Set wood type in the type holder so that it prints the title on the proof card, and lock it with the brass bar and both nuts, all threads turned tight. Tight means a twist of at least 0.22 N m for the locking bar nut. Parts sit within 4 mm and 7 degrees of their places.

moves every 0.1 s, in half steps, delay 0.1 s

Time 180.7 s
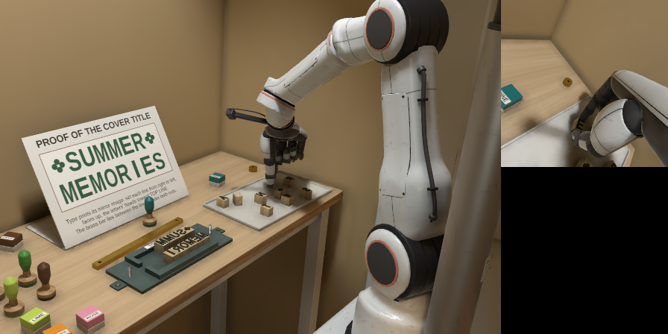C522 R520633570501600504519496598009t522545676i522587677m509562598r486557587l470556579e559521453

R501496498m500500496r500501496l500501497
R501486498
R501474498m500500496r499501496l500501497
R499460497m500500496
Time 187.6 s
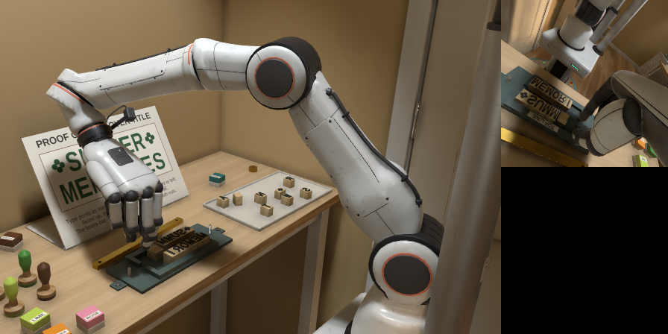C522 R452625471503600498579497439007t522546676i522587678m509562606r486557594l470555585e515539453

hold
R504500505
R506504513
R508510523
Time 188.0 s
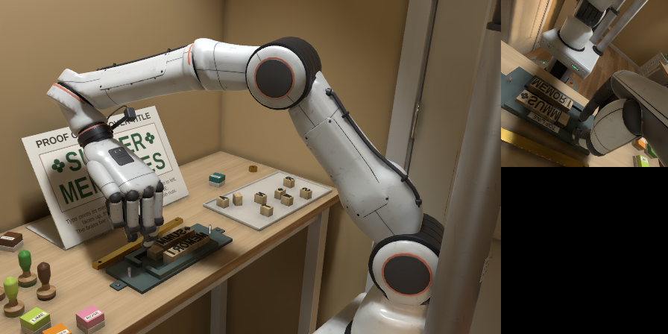C522 R452626471503600498579496439007t522546676i522587678m509562606r486557594l470555585e515539453

R507514527498500499500
R507514525
R507512520
R506508510
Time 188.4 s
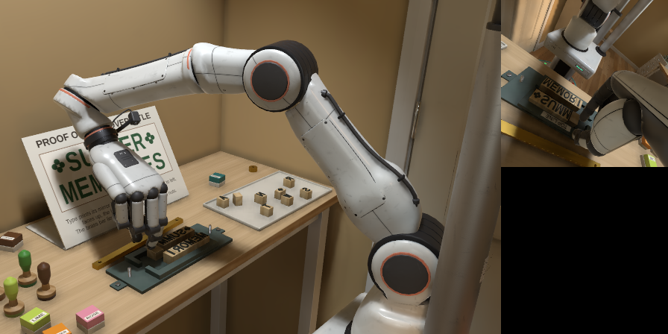C522 R454629477504600497579495439007t522546676i522587678m509562606r486557594l470555585e514541456

R502508504
R502506501
R502506501i501501500m499500500
hold
R500506500i500501501
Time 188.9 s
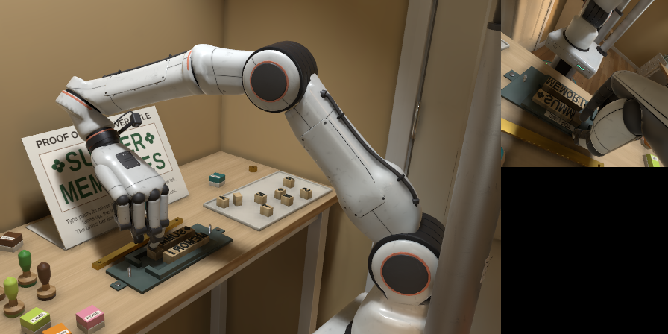C522 R454630477504600497579495438007t522546676i523587677m508562606r486557594l470555585e513542456

R501506498
R499506497
R497506494
R494506490
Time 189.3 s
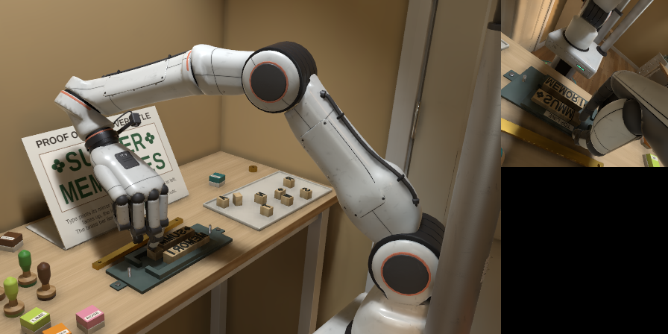C522 R453630477504600497579495439007t522546676i523586678m508562606r486557594l470555585e513542456

R494506490
R496506491i499503501
R496506491
R495508493
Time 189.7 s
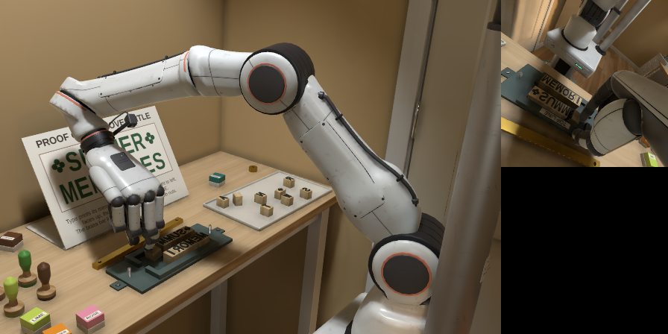C522 R452630475504600497579495439007t522546676i523585678m508562606r486557594l470555585e512542455

R497510494i499504501
R499510495
R498504492i500501500m499500500
R496498491i501499499
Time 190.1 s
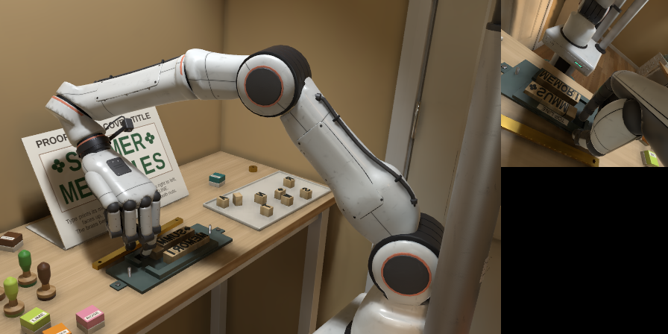C522 R450632473504600497579495439008t522546677i522588679m508562606r486557594l470555585e511543455

R494496490
R496496491i501500500
R497492494m499499499
R499486495
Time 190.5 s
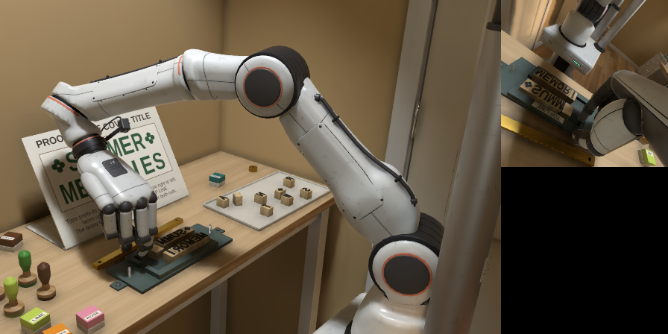C522 R449631471504600497579495439007t522546676i524586678m507562606r486557594l470555585e511543454

R502480497i501501500
R510476499
R518478501
R524482502
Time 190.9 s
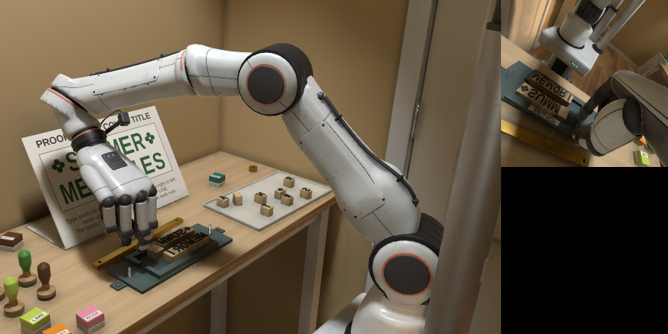C522 R450627471504600497579496439007t522546676i525586678m507562605r486557594l470555585e513541453

hold
R507496499
Rm499500500
hold
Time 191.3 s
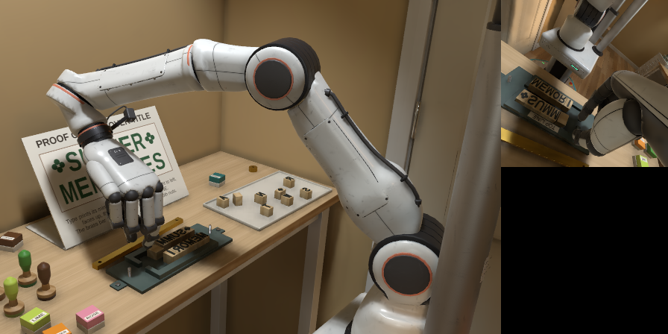C522 R452626471504600497579495439007t522546676i525586678m506562605r486557594l470555585e514540453

R503498502t500497500i500504500
R502498504t500491500i501510500
R501498505500504500500t500486500i501515500
R502498508500508500500t500483500i501518500m499500500
R502500513500510500500t500482500i499517500
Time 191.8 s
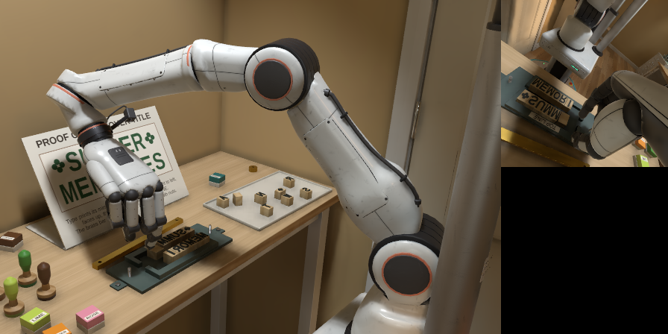C522 R452626471504600497578495438020t521538677i526595678m506562606r486557594l470555585e514540454

R503500515500510500500t500482500i501517500
R502500517500512500500t500482500i500517500
R502498517499512502500t500485500i500515500m501500500
R502500517499512502500i497509500m502500500
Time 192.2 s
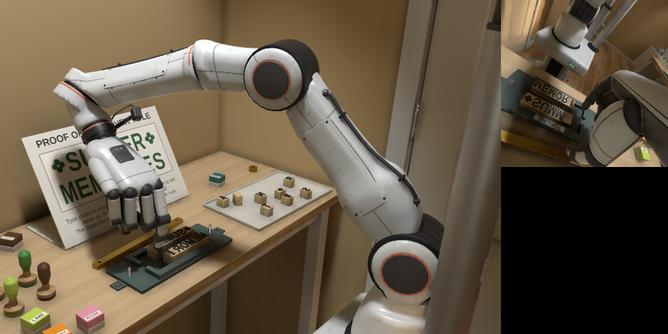C522 R452626475504600497573495431053t521516677i527618678m505562606r486557594l470555585e514541456

R502500517502512501500i496504500
R500498516502512501500
R500498516500512500500m501500500
R502500517499512502500i499500500
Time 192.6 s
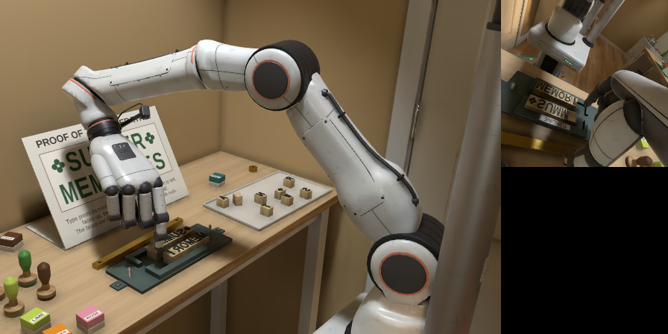C522 R451626479504600497565495424067t521506677i523627678m507562606r486557594l470555585e515542459

R502500517499514502500m501500500
R502498517500512500500
R502500517500512500500i499500500m501500500
R501502519500512500500
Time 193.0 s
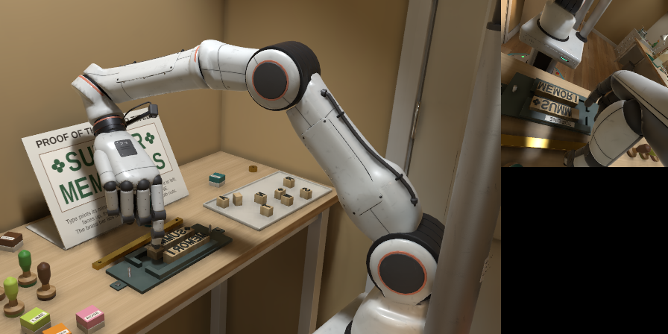C522 R451626482503600496558495419067t521506677i522627678m508562606r486557594l470555585e515542461

R501502519498512499500
R502502517496512500500
R502504517496512500500
R501506514497510498500
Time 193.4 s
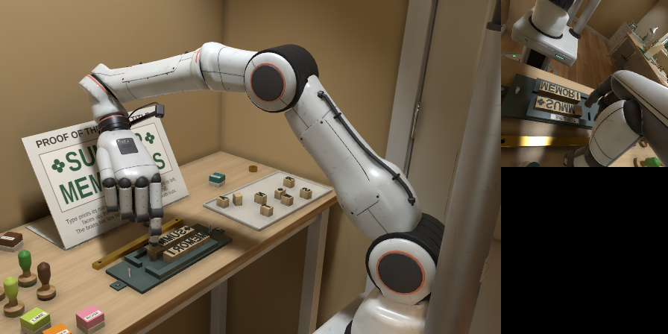C522 R451627486504600494549492413067t521506677i521627678m509562606r486557594l470555585e515545465

R501504510497508498500
R502504508497504498500
R501504505496502500500
R502504501496500500500
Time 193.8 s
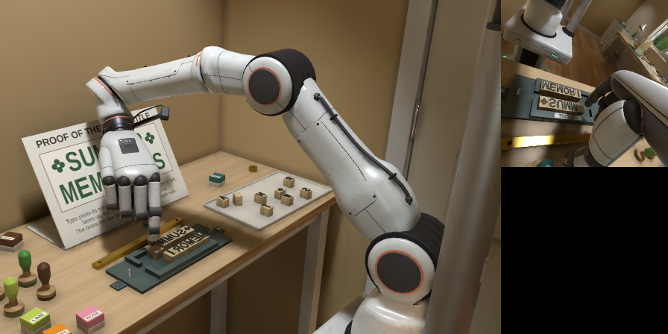C522 R451629488505599490545489411067t521506677i521627678m509562606r486557594l470555585e513547468

R503500499498500499500
R502500501
hold
R503500499
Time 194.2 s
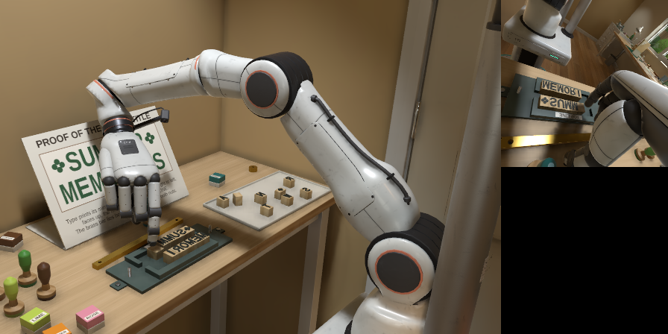C522 R451629488506599489544487411067t521506677i521627678m509562606r486557594l470555585e513548468

hold
hold
R502502501
R503506502
R503508502
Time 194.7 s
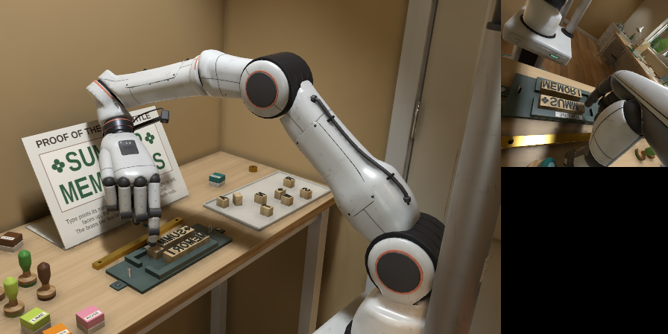C522 R451630488506599489544487411067t521506677i521627678m509562606r486557594l470555585e513548468

R503508499
R503506499
R503504499
hold
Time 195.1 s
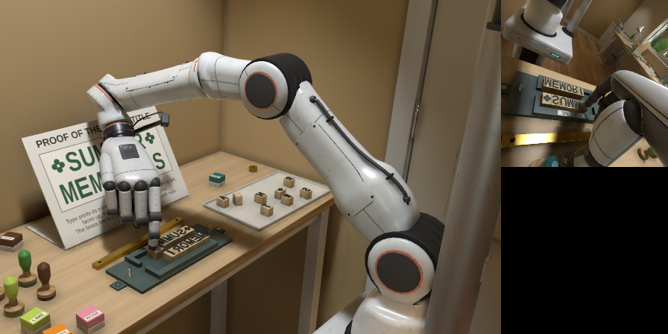C522 R451632488506599489544487411067t521506677i521627678m509562606r486557594l470555585e513548468

R501498498
R499498497500500500500
R497498494
R498498492
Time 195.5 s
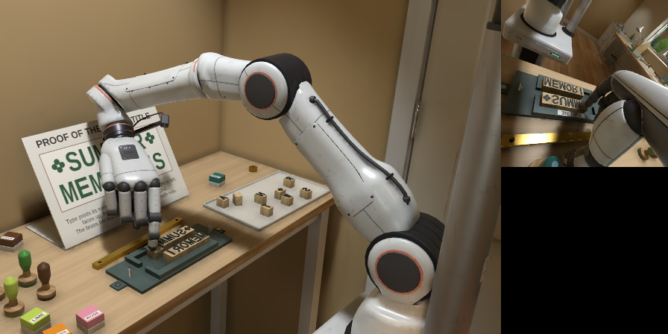C522 R451632488506599489544487411067t521506677i521627678m509562606r486557594l470555585e512549468

R498498492
hold
hold
hold
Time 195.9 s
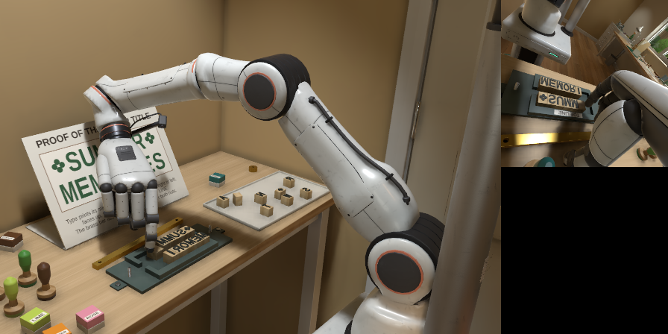C522 R450632487506599489544487411067t521506677i521627678m509562606r486557594l470555585e512548468

R503496502
R504494505
R508496507
R509498508
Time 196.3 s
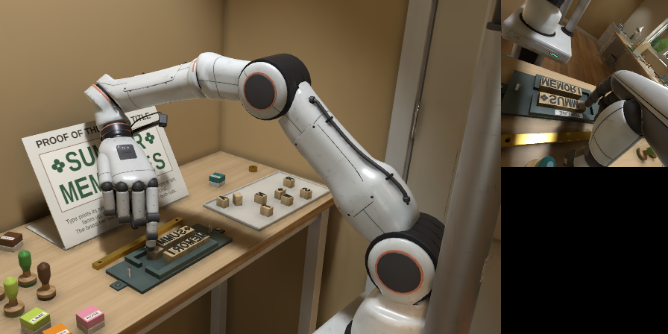C522 R451632488506599489544487411067t521506677i521627678m509562606r486557594l470555585e512548468

R506502506
R503504502
R502504501
R502502501
